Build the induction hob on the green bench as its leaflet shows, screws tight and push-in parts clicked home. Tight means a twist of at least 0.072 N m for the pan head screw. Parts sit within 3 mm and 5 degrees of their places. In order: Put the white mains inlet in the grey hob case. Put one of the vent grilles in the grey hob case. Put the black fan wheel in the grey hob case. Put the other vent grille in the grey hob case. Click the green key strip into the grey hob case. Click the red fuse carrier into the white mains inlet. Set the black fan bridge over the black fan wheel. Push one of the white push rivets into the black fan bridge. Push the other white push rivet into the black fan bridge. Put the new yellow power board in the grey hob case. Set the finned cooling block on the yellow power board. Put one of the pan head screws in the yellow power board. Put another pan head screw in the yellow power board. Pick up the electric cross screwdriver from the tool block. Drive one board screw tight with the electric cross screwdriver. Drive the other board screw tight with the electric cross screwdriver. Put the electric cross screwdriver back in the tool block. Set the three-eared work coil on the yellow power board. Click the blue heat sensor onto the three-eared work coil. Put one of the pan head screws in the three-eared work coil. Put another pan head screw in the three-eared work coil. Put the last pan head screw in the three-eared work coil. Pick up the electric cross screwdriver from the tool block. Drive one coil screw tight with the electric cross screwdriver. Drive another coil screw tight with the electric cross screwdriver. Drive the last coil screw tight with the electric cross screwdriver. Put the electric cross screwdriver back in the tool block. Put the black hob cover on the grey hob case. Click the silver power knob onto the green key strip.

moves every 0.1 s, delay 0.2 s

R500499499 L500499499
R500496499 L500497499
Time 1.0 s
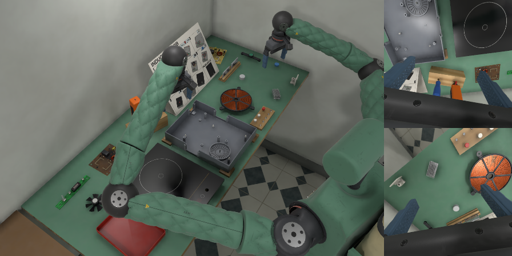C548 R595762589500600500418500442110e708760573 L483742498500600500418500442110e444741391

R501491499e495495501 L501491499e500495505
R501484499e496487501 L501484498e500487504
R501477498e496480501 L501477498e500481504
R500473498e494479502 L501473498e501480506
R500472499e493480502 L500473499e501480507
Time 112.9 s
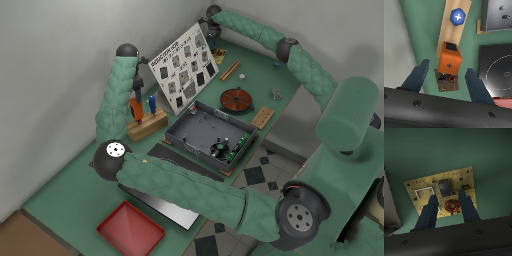C548 R529811687500600500533500594036e613746591 L437761529500600500562500421064e445705401

hold
hold
R498503495
R496507494
R497510494
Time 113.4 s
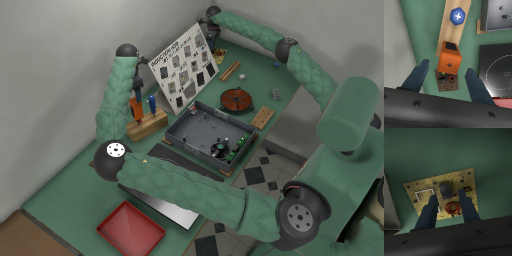C548 R527813687500600500533500594036e612746590 L437761528500600500562500421064e445705400

R500511496
R502511497
R501509497
R501504497
hold
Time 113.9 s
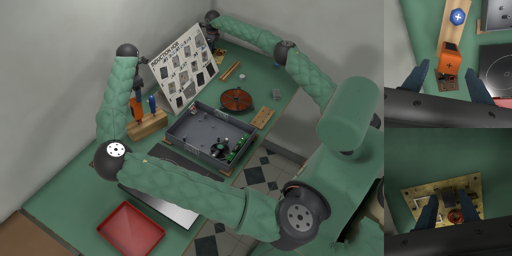C548 R527819686500600500533500594036e610749590 L437761529500600500562500421064e445705400

hold
R502497496500500500464
hold
hold
hold
hold
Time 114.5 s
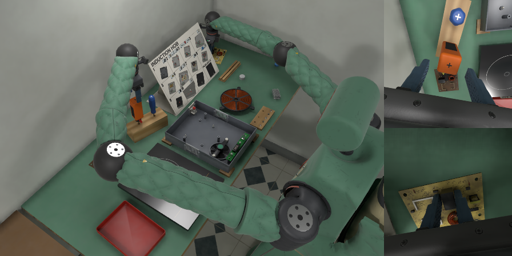C548 R527819686500600500533500594020e610750589 L437761528500600500562500421064e445705400

hold
R501485497
R501472497
R502458496
R503451494500501500500
R505448492
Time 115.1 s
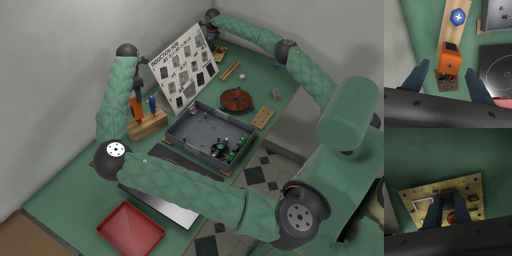C548 R527808686500600500533500594020e613745591 L437761529500600500562500421064e445705400

R507450490500501500500
R510452488500501500500
R512454484500501500500e509482502 Le501506511
R513456479500502500500
R515458475
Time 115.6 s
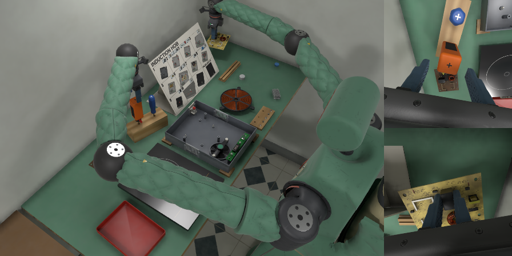C548 R531784680500600501535499594020e625734594 L437761529500600500562500421064e445705400

R517463469499502500500
R517466465
R517473461499502500500
R517477458
R516483455499502499500
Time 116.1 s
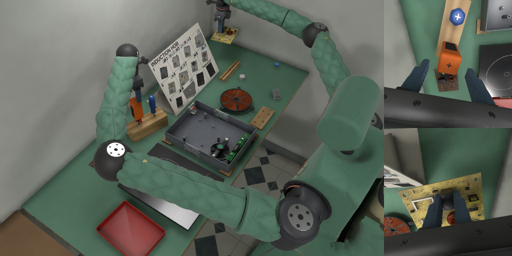C548 R539769666500600501538499592020e646728596 L437761528500600500562500421064e444705400

R513488454499502499500
R511492451499502500500
R510495450499502500500
R508498450499502500500e514503499
R505501450499502500500e510501499
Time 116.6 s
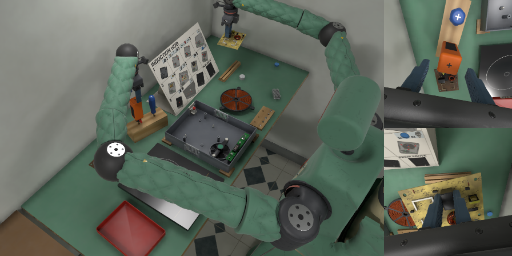C548 R546764643500600501541499591020e663728595 L437761528500600500562500421064e445705401

R503503450499502500500
R501505449499502500500
R499506450500502500500
R497508451500502500500
R495509451499502499500
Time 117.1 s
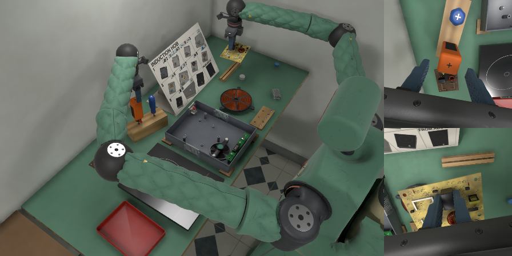C548 R548767616500600501545499589020e672729594 L437761528500600500562500421064e445705401

R493510451499502499500
R491510451499502500500e489502502
R490510452
R488510453500502500500
R486512454500502500500
